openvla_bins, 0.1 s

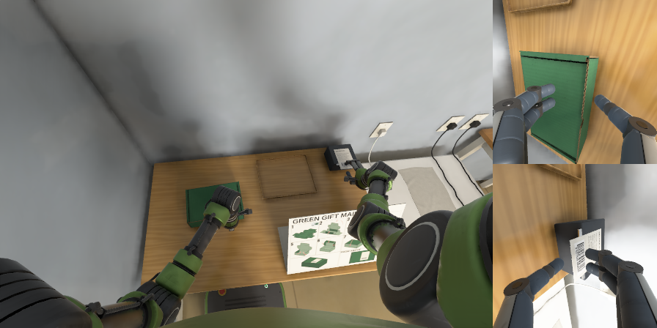R 486 23 1074, -9 -35 93, -7 -93 -36, 31, tips 0 -25 145, 12 24 147, -12 23 146. L -69 203 948, -7 9 99, 13 99 -8, 58, tips 0 38 145, 12 -37 146, -12 -37 147. Base. Camera 1023, 0 -51 -86

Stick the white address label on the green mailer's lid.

128 128 128 128 128 128 54 128 131 128 128 124 128 128 125 128 128 128 128 128 128 128 118 128 128 128 128 128 128 128 128 128 128 128 128
